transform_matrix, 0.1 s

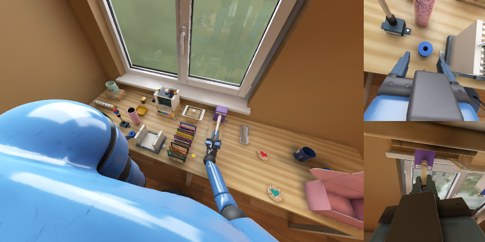R 626 46 95, 99 15 0, -14 94 -30, 15. L 293 617 77, 65 11 -75, 18 -98 0, 72. Base. Camera 95 36 842, 53 29 -79, 48 -88 0
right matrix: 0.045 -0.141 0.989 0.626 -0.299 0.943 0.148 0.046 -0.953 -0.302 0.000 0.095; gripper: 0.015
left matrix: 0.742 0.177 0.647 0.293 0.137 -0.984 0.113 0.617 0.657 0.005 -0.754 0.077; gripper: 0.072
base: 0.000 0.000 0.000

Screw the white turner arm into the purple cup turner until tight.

right matrix: -0.024 -0.146 0.989 0.626 0.165 0.975 0.148 0.046 -0.986 0.167 0.000 0.094; gripper: 0.000
